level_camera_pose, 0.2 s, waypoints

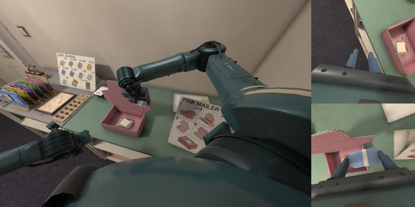R -80 390 393, 10 92 38, 97 0 -26, 83. L -333 464 195, -31 87 37, 78 1 62, 30. Base. Head -33 46. Camera 632, 0 72 69, 100 0 0
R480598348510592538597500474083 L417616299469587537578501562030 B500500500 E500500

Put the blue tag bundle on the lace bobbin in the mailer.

R469607348509592538597501475073 E501500
